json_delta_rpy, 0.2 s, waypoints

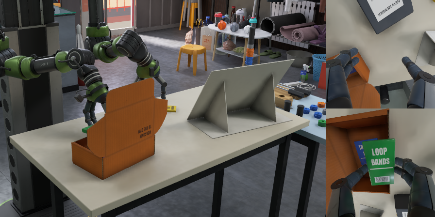R 497 -19 917, 12 0 -99, -98 -16 -12, 55, tips 0 -35 145, 12 37 146, -12 37 146. L 459 224 952, 0 6 -100, 29 95 5, 99, tips 0 59 146, 12 -58 147, -12 -57 147. Base. Camera 1690 -741 1555, -71 60 -38, 63 77 3

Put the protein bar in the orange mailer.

{"right": {"position": {"x": 54.0, "y": 26.1, "z": 2.2}, "rotation": {"roll": 0.0, "pitch": 6.8, "yaw": 0.0}, "grip": 0.32, "thumb": {"thumb_x": 0.0, "thumb_y": 13.1, "thumb_z": -2.6}, "index": {"index_x": 0.0, "index_y": -10.4, "index_z": -1.1}, "middle": {"middle_x": 0.0, "middle_y": -11.7, "middle_z": -2.4}}, "left": {"position": {"x": -15.7, "y": 79.4, "z": -8.7}, "rotation": {"roll": 1.5, "pitch": -1.5, "yaw": 18.0}, "thumb": {"thumb_x": 0.0, "thumb_y": 0.3, "thumb_z": -0.1}, "index": {"index_x": 0.0, "index_y": 0.0, "index_z": 0.1}, "middle": {"middle_x": 0.0, "middle_y": -0.2, "middle_z": 0.7}}, "base": {"forward": 0.0, "left": -0.1, "turn_left": 0.0}}
